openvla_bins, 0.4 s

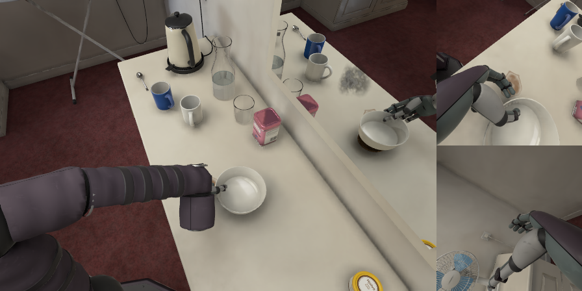R 83 864 151, 83 -51 20, 55 73 -40, 114, tips 15 -24 137, 21 109 141, 4 109 141, -13 110 136, -28 111 118. L -3 131 804, 59 -6 81, 79 -15 -59, 32, tips 15 -19 139, 23 -65 140, 7 -66 140, -9 -32 70, -22 -32 62. Camera 796, -5 -58 -82

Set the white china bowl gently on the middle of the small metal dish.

128 128 128 128 128 128 255 128 128 128 128 128 128 128 128 128 128 128 128 128 128 128 119 120 102 128 128 128 71 128 128 128 128 128 128 128 128 128 128 128 128 128 128 128
